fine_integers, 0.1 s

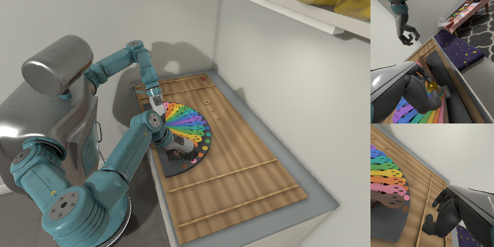R 559 -169 124, 0 0 -100, 100 0 0, 13, tips 17 27 107, 17 67 108, 6 43 74. L 465 84 73, 1 0 -100, -44 90 0, 10, tips 18 -29 106, 18 -63 107, 7 -45 63. Base. Camera 539 -632 719, 5 74 -67, 100 -6 1
55886,-16926,12355,22194,22212,-66,1281,1738,2718,10668,1729,6650,10766,631,4347,7381,46466,8367,7306,-7156,30537,-3,990,1768,-2915,10628,1784,-6334,10731,667,-4477,6265,0,0,0

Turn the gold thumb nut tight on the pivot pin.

55888,-16928,12357,22194,22212,-65,1283,1700,2740,10667,1692,6685,10798,630,4355,7400,46478,8263,7306,-5278,30917,-8,0,1882,-4492,9892,2165,-4652,9842,664,-4479,6255,5,8,-2
